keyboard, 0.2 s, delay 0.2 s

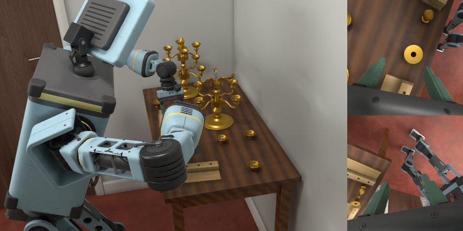R -73 802 1088, -27 95 16, -61 -4 -79, 60. L -70 913 1582, 8 95 -31, -97 0 -25, 72. Base. Camera 1055, -4 50 87, 100 8 0

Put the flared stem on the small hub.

L> a4 f11 s4 k1 e6
